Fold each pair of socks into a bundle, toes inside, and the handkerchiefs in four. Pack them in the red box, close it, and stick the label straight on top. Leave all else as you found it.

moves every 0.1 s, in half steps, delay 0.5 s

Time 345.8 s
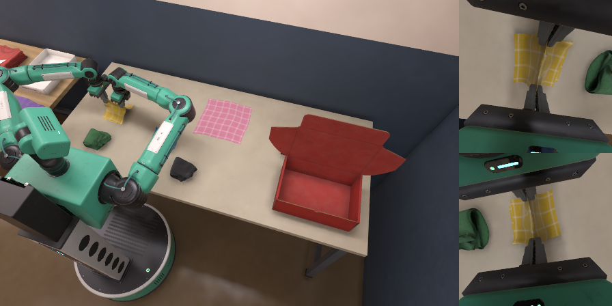C557 R367778506477597508531500595003e457725450 L343777514502600500469500405003e253721489

R521474462 L517476460500500497500e507490500
R529480446498500497500 L525478444500500497500e510486500
R536480431498500497500 L533478430498500497500e518484501
R540482417499500496500 L539482418498500497500e525482504
R543486410499500496500 L540486413e528480504
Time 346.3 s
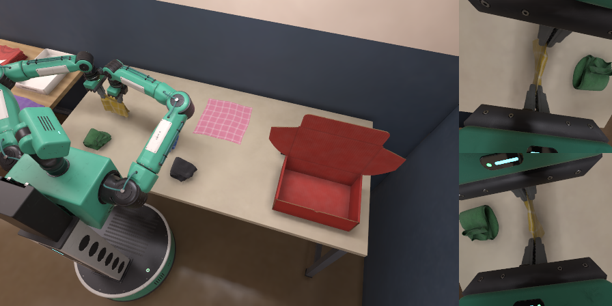C557 R369766503481598506530500595003e456717448 L345766510505600498470500405003e253715487

R541490412499500496500 L537488412500500497500e530478503
R538494414496500495500 L534494415498500497500
R532498413 L529498416
R530504413 L525502414
R527506410499500498500e540496457 L523506410e540474500
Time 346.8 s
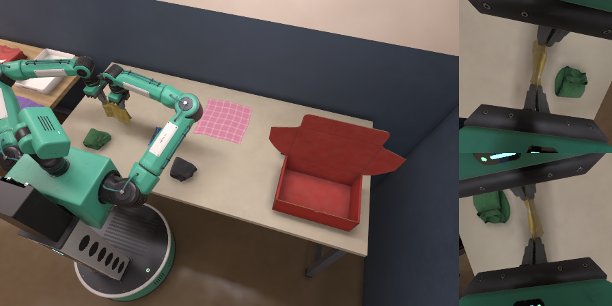C557 R377761486484599506530499595003e466712440 L353761493508600497470500405003e256711487

R526510411e538496457 L521508412
R522512423 L515510424
R516514441 L511512442
R510518460 L506516461
R506520475 L499520476
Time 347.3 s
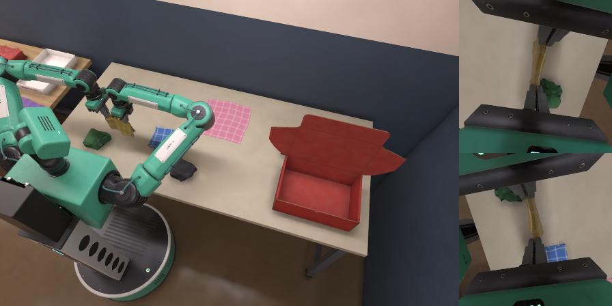C557 R385761463486599505530500595003e479710429 L362760470510599497470500405003e265706488

R504522485 L498524484
R503524490 L498524491
R504524502497500500500 L500522503498500501500
R507520512493500500500 L502520516495500504500
R510516527493500500500 L507518530492500503500
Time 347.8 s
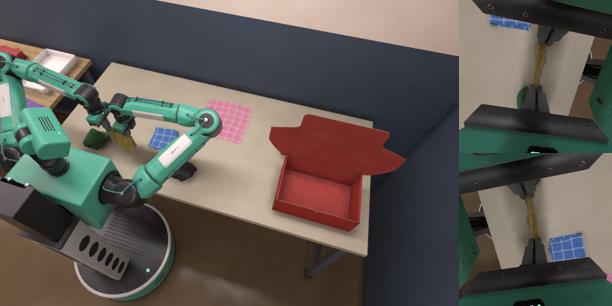C557 R389765447486599505530500595003e486710420 L366764454510599497470500405003e274700488

R514516539493500500500e500518507 L510516540492500503500
R515516544491500502500e502518509 L511516544492498503500e500522510
R512516543491500502500 L510516543492498503500
R512520539491500502500 L509518538492500503500
R511522534490500503500 L508522534491500504500
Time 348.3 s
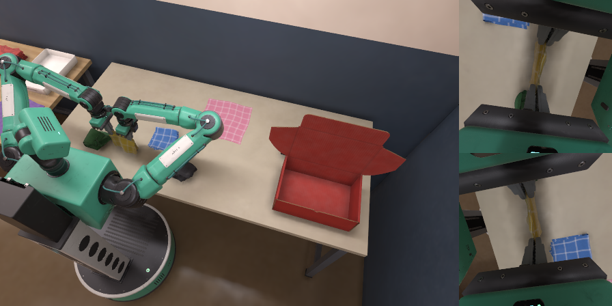C557 R390771448485599502530503595003e487714421 L367770455509599494470497405003e276704490

R511522532487500502500 L508524531488500504500
R510524530487500502500 L508524531486500505500
R510526530488500504500 L507524530486500505500
R510526530486500505500 L507526530488500504500
R509524528485500504500 L506526528488500504500e514528509
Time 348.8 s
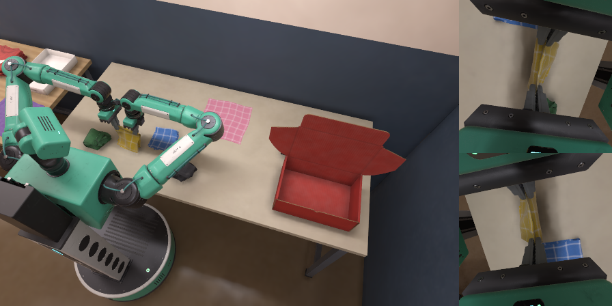C557 R394776459483598494530511595003e488719424 L371775467507599486470488405003e277710493

R508524527487500502500 L506526528486500505500e514528509
R508524527487500502500 L508522527488500504500e519526508
R509524528488500504500 L508522527488500504500e519526508
R508522527488500504500 L508522527488500504500
R509520526490500503500 L508522527488500504500
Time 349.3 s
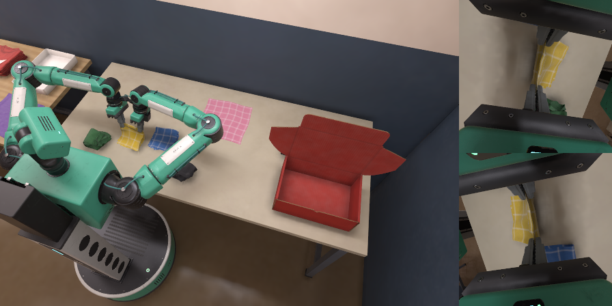C557 R397782468479596481529525593003e487727427 L373781475503596474471476407003e280719496

R509522526490500503500e484518519 L506522525488500504500
R506520525488500504500e483518520 L506522525488500504500
R507520522487500502500e481522522 L506520525490500503500
R508520521490500503500e485520516 L506518521490500503500
R504512512494500502500 L504510512
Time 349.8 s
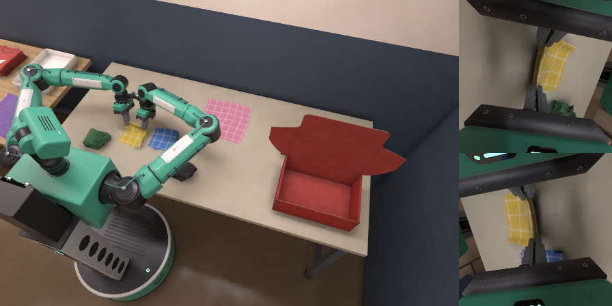C557 R399788475475592470528536589003e484733432 L376788482499593462472463411003e284725499

L500502503498500501500
hold
hold
R500498500500500500510 L499498498500500500506
R500496500500500500512 L499496498500500500512
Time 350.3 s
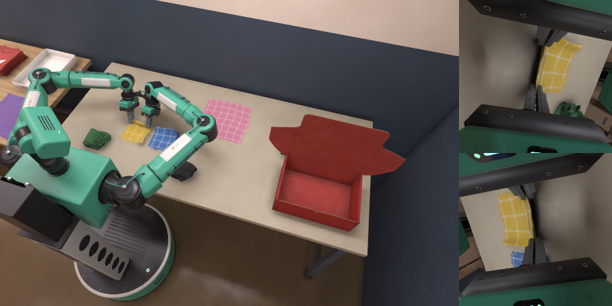C557 R401794482472588461526546585003e481738436 L378793489496588452473453416003e289732500

L500496500
R499494498500500500507 L500494500502500499507
R500494500 L500494500
R501494504 L501494502
R504494519 L506494518
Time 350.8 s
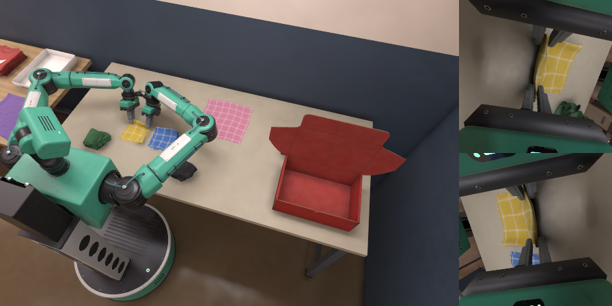C557 R401794482472588460526547584015e480738436 L378793489496588452474453416015e289733500

R510492533 L510494533
R512492539 L513494540
R510492537502500499508 L513492538503500500508e527496500
R510486523512500496500 L508484524510500497500e510482497
R508476507522500493508 L503476508522500493512
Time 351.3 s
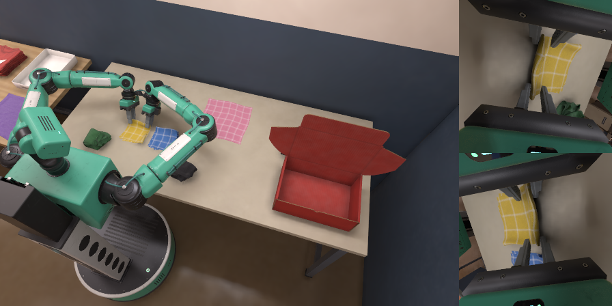C557 R402793483472587460526547584022e480738437 L378792490496588453473453416022e289732500

R508464497526500491500e516464481 L500464497527500492500
R510454493527500490508e518458477 L502452496527500492508
R512444489528500491500e523456468 L501444494526500491500
R514440485525500494500 L500442490526500491500
R509460488515500496500 L500460490516500495500
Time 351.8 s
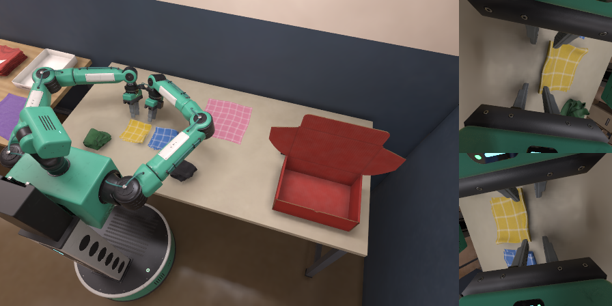C557 R405790492474590465527542587038e477737439 L381790500497590457473458413038e293731500

R501484494
hold
R498500501
hold
hold
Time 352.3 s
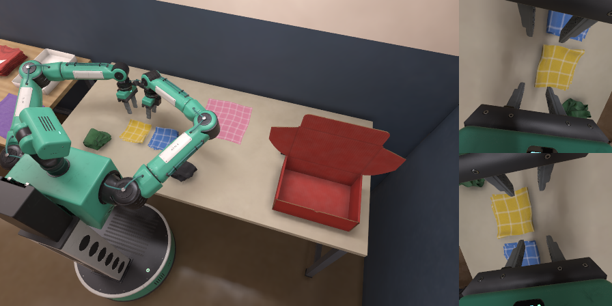C557 R408777490481597488529518594046e483726431 L381776498505598480471482406046e287719497

R498498497 L498496497
R498498497
hold
hold
L499498498
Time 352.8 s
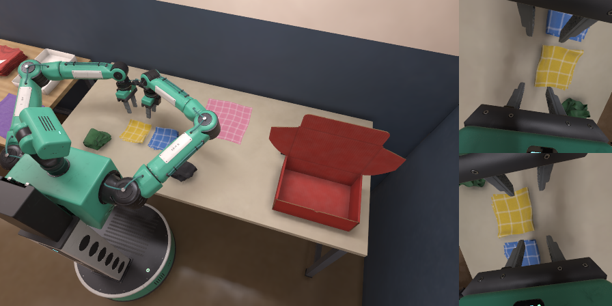C557 R408777490481597488529517594046e484725430 L382776498504598480471483406046e287718497

hold
R518500504500500497500 L509498506503500500500
R554500512504500495500 L532500519506500501500
R582502519505500494500e524502475 L549502528506500501500e556498501
R588504521505500494500e524500472 L554504532507502502500
R586502521505500494500 L551502532508500501500
R586502521506500491500 L548502531508500501500
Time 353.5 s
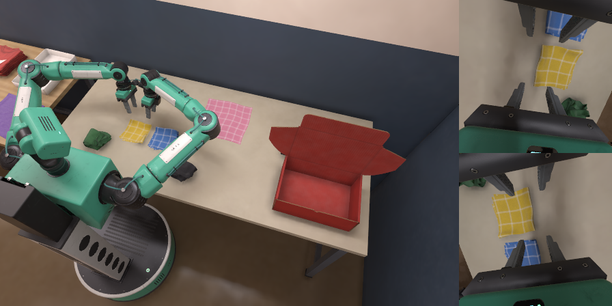C557 R408777489481597488529517594046e484725430 L382776498504598481471483406046e287718497

R584502522506500491500 L550502533508500501500
R584502522505500494500 L551502532508500501500
R586502521505500494500e512502483 L551502532510500500500
R586500521506500491500e509498486 L551502532510500500500
R586500521506498491500e507500490 L548502531508500501500
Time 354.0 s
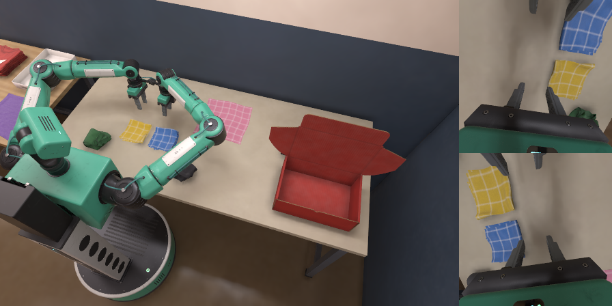C557 R430778495487599492530512595046e489726424 L395777506503599486471488405046e300717497

R584502522504500492500 L548502531508502501500
R585502524507500492500 L550500533508500501500
R584502522507500492500 L550500533508500501500e574514475
R566500515505500494500 L538500524507500500500e558508477
R529498506502500496500 L517500510e529506488
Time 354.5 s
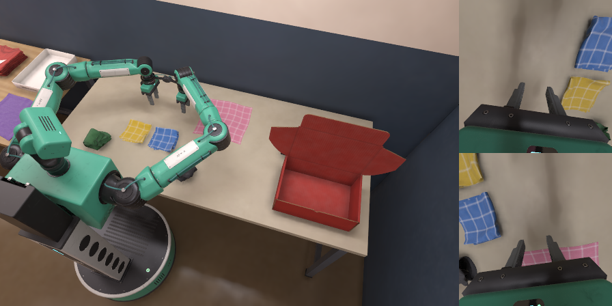C557 R453779501494600496530505595046e494727418 L409778515501600493471494405046e316719495

hold
hold
L496498498
hold
hold
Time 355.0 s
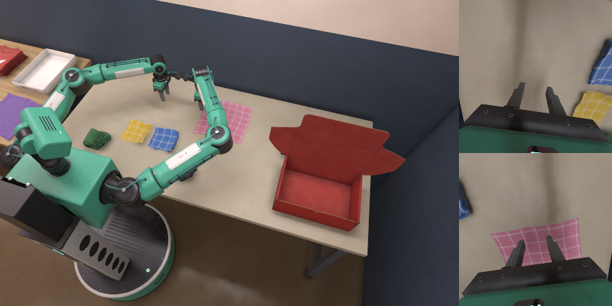C557 R475780506499600500530500595046e496728415 L421778523499600499470499405046e334722489

R497496500 L497498500
hold
R497498500
R497498500
hold
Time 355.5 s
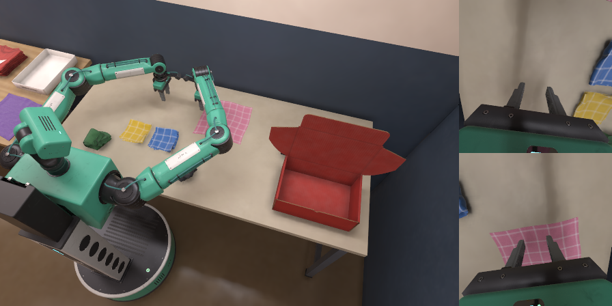C557 R474779506500600500530500595046e496728415 L421778523500600500470500405046e334721489

hold
R493498500 L493498500
R490498503 L488498501 B500498498
R485498506500498500500 L482498503 B500496497
R482498509 L479498506500498500500 B501495496
R474498512500498500500 L473498508 B501494494
R466496515500496500500 L466498511500496500500 B500492493
R465496516 L463498510 B500491492
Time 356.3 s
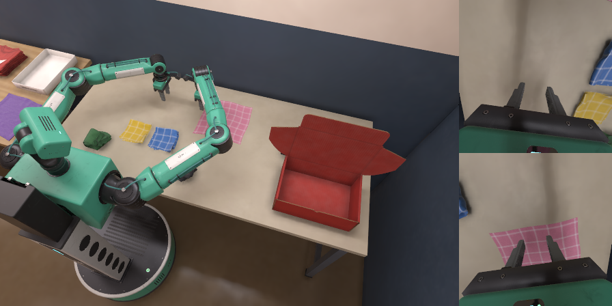C557 R474779507500600500530500595046e496728416 L421778524500600500470500405046e334722489

R460496517502496499500 L458496511500496500500 B500490491
R456498521e475496534 L452498513500496500500 B501489490
R451500524500496500500e470494537 L448500517500496500500e460494513 B501487489
R448498527500494500500 L446498518500496500500 B501487488
R446498525500494500500 L443496518500494500500 B500486488
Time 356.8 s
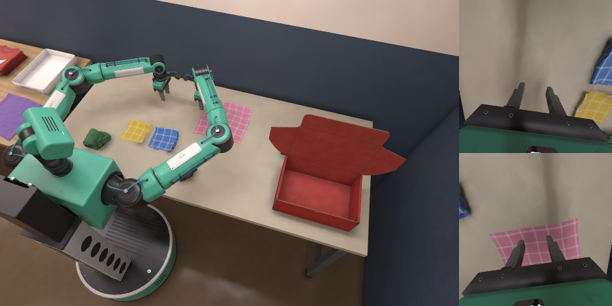C557 R474780507499600500530500595046e497728416 L421779524500600500470500405046e333721491

R443496528500496500500 L439498518500494500500 B500485487
R440498530500494500500 L437498520500494500500 B501484486
R438498531500494500500e461498544 L437498520500494500500e450496510 B501484485
R438500531500494500500e458496544 L434498522500494500500e449494508 B501484486
R436496531500494500500 L432498519500494500500e446496508 B501484486
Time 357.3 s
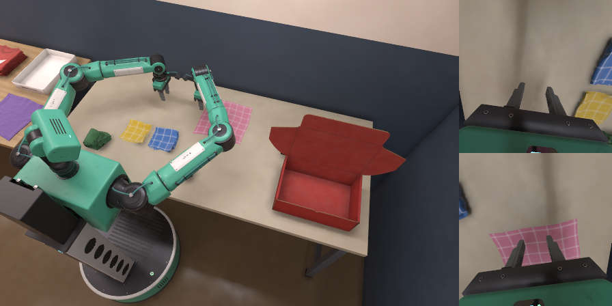C557 R474780507500600500530500596046e499727417 L421779524500600500470500405046e332719494

R434496532500494500500 L430496520500494500500 B500483485
R436498531502494499500 L433498520498494501500 B500483484
R437500530503494500500 L436498521500494503500 B501483485
R438498531501494502500 L436498521501494502500 B501483485
R438500531500494500500 L436500521500496500500e448502504 B501484486
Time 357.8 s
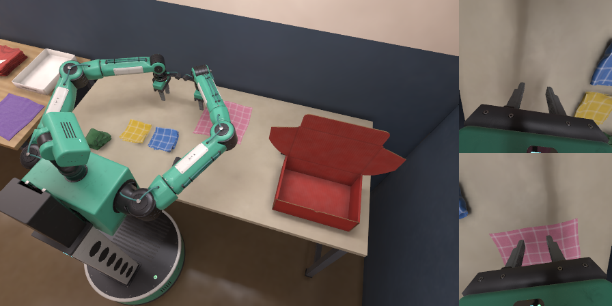C557 R474779507500600500530500596046e501726418 L420779524500600500470500404046e331718496

R442498529500494500500 L437498520500496500500e451500502 B501485486
R443496528500494500500 L439496518500494500500e454502502 B501485487
R446498525500496500500 L443498518500494500500e456504501 B500485487
R448498524500496500500 L448498517500496500500 B500486488
R454500522500496500500e456500528 L452498513500496500500 B500488489
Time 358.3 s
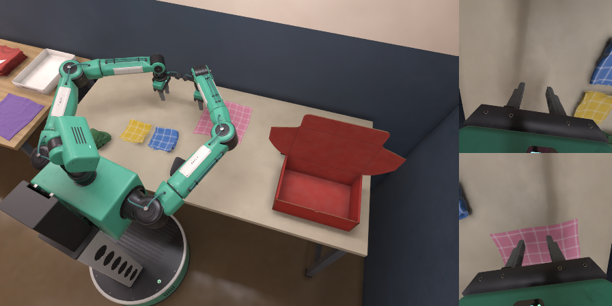C557 R474779507500600500530500595046e501727418 L421778524500600500471500404046e331718497

R457498522503496500500e460498527 L455498514500496500500 B501489490
R462498519502496499500 L460498513500496500500 B501490491
R469498516500496500500 L466498511 B501491492
R471498512 L470498507501498502500 B500492493
R476498511 L475496506501496502500 B500493494
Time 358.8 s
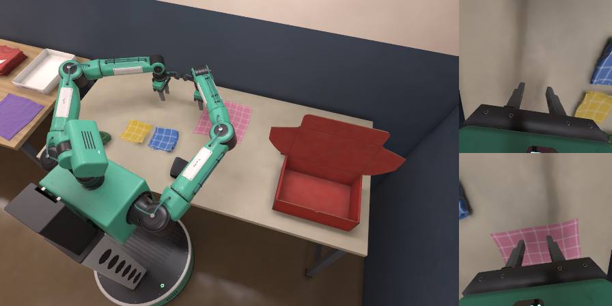C557 R474779507500600500530500595046e500727417 L420778524500600500470500405046e331718496

R480498507502498499500 L481496504 B500494495
R488498504 L487498502 B500496496
R493500500 L493498500
R496498498 L496498498
hold
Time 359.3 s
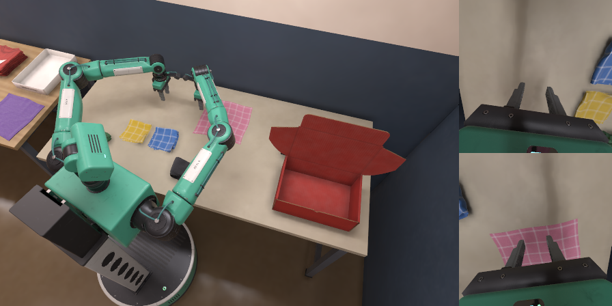C557 R474779507500600500530500595046e498727417 L420779524500600500470500405046e332719495

R500498497
hold
hold
hold
R535500486 L535498486
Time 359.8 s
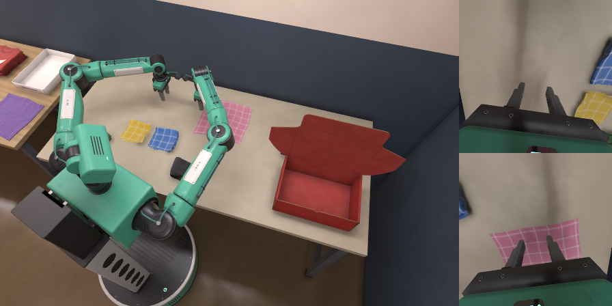C557 R474779507500600500530500595046e498728416 L420778524500600501470500405046e332719494

R572500476 L570500477
R591502472 L588502471
R587502472e540504473 L586502471e583498498
R582500473e535500474 L582500473e584498495
R582498473e534504475 L581500474e584504492
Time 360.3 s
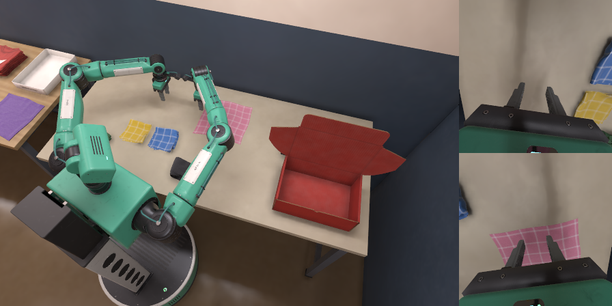C557 R474779507500600500530499595046e498728416 L420779524500600501470500405046e332719494

R585500474e532508476 L582502473e584506489
R585504474e528510477 L584502472e585508486
R585502474e524508479 L584500472e587510482
R582500473 L582502473e588514477
R582500473 L581502474e588518474
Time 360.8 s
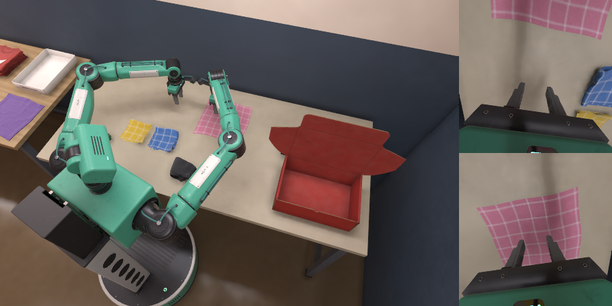C557 R495780501500600500530500595046e510728408 L441779518500600500470500405046e352719494

R579500476 L576502475e583516470
R548500484500498500500 L547500482
L514498492
L496496501499498498500
hold
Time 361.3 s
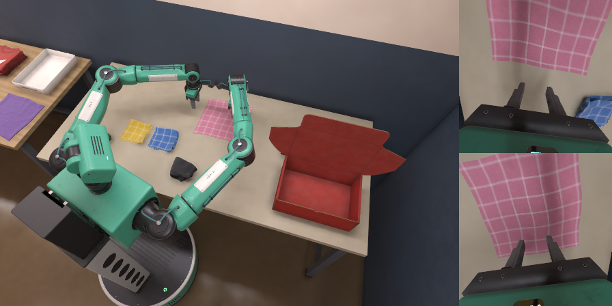C557 R518781494500600500530500595046e519729400 L464780511499600500470500405046e374720490

hold
hold
R499498498
R499514496 L496514495
R502542489 L493542490502500499500
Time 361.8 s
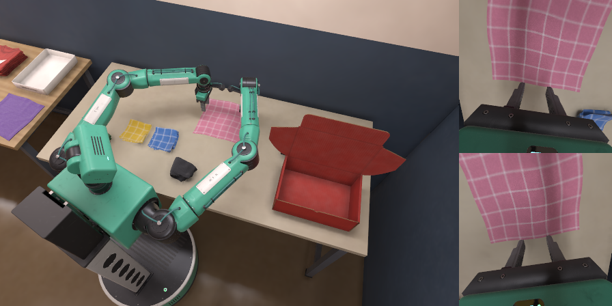C557 R529781491500600500529500596046e522730397 L475780507500600500470500404046e384721486

R502558486 L492558489
R503554488 L491552492
R500540493 L492540493e502518503
R499528496 L496530495
R499518498 L498520497
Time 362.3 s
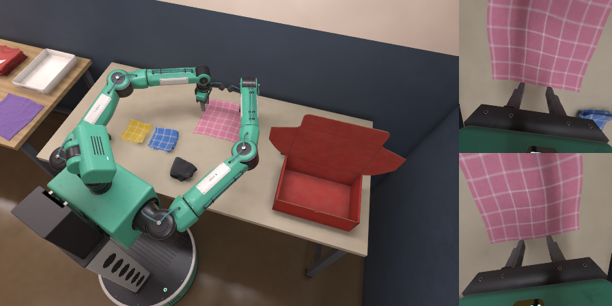C557 R529783491500600500529500596046e522731397 L475782507500600500471500404046e384722486

R499514498 L499514498
R499510498 L497508500
R499510498
hold
hold
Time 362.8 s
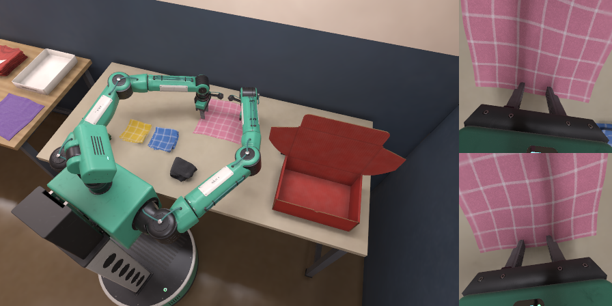C557 R530796489500600500529500596046e525737395 L474795505500600500471500404046e383727488

hold
R499510498500502500495 L499508498500500500495
R498510497e498500501 L498508497
R497510492498500501494 L496508495500500500494
R496510491 L495508494
R496510491500500500495 L496508491498500501495
R496510491 L496508491
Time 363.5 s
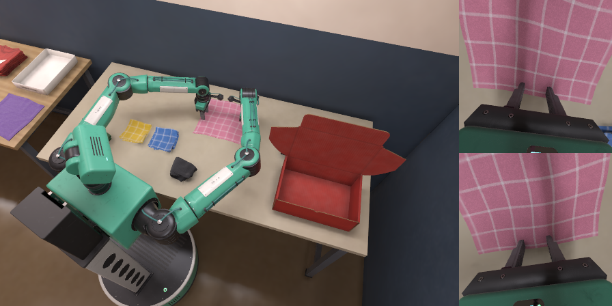C557 R530796489500600500529500596046e525738395 L474796505501600501471501404046e383728488

R497510492498500501494 L497510492500500500494
R497510492 L497510492
R497510492498500501495 L496510491498500501495
R497510490 L496510491
R497510490500500500494 L496510491500500500495
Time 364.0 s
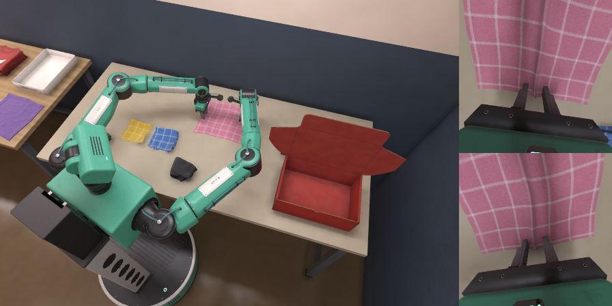C557 R529796488501600501530499595030e526737394 L473796504501600501471501404030e382728488

R497510490 L496510491
R498510491498500501496 L497510492498500501495
R497510492 L497510492
R497510492498500501495 L497510492500502500495
R497510490 L496510491
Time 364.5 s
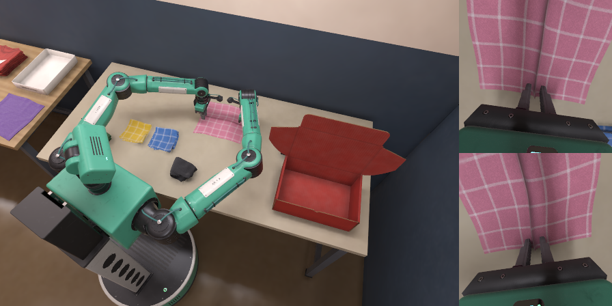C557 R529796486500600500530500596019e527737393 L473796503500600501471501404019e382727489

R497510490 L494510492498500501500
L495510494
hold
hold
hold
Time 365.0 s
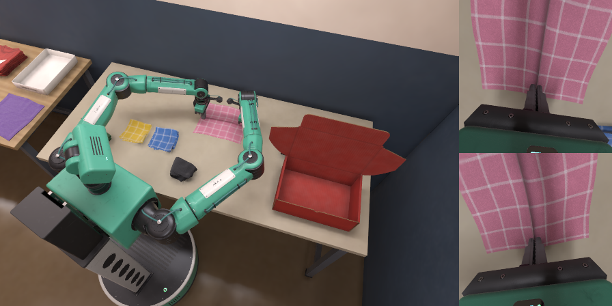C557 R529796484500600500530500595002e528737391 L473796501501600501470501404002e381727489

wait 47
R500488497 L497488500
R500468497 L497468500
R499450498500498500500 L499450498e502476493
R496442495 L495444496500498500500
R496446495e492476506 L496446498
R499450498e490476507 L498448501
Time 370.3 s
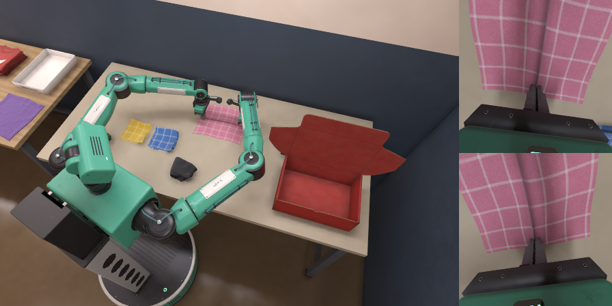C557 R528796484500600500530499596002e529737390 L472796500500600501470501404002e381727489

R500450500e489476508 L500450500
R499446498 L499448498
R497446500 L496446498
R497446500 L497446500
R497450500 L497450500
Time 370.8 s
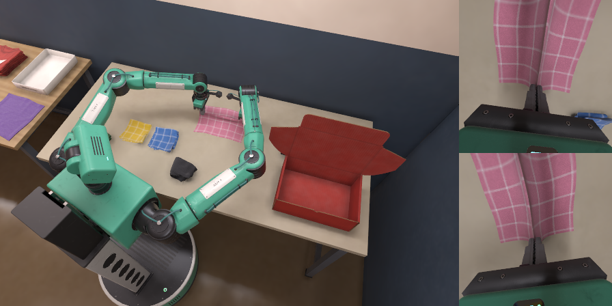C557 R528785483500600500529500596002e528731390 L472784500500600500471501404002e380721488

R499454498500498500500 L498454494500498500500e507480490
R504458499500484500500 L497458470500484500500e503474488
R509464498500470500500 L495464444500470500500e499472488
R508478501502466499500 L497478432501466502500e500478490
R507492502502464499500 L498492431500466500500e504482492
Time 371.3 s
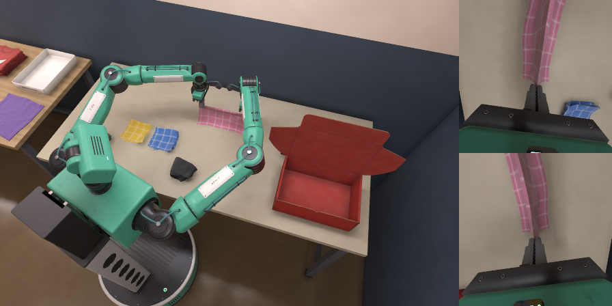C557 R528771483500600500529500596002e526725390 L472770500500600500471500404002e380715486

R505500504500464500500 L502500429500464500500
R502500503500466500500 L503500430498464501500
R500498503502464499500 L504498429498464501500
R498498501502464499500e493500508 L507498430500464500500
R496498501502466499500 L510500430500464500500
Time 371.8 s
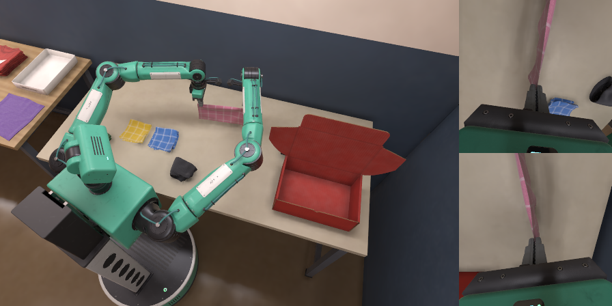C557 R530761484500600500512500599002e524721392 L472760491500600501489501401002e379708483

R493498500502466499500 L511500432500464500500e525482476
R490498500500464500500 L515498434500464500500e530480473
R489498498500464500500 L518498434498466501500e532484473
R486498498502464499500 L518498434500466500500
R485500496502466499500 L519500436500464500500
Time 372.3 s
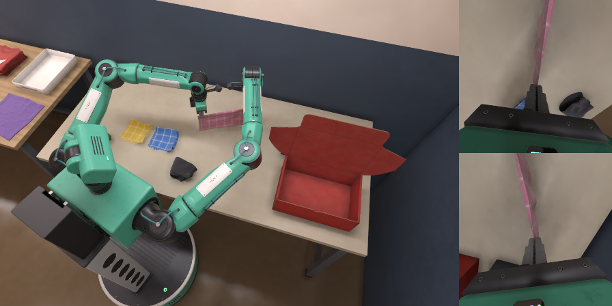C557 R531761485500600500478500597002e523721393 L474761472500600500522500403002e381703480

R482498496502466499500 L523498438500464500500
R481498494502464499500 L526498438498464501500
R478498491500464500500 L527498440498464501500e541492462
R478500491500468500500 L526500445500468500500e538490461
R484508495502480499500 L515508464500480500500
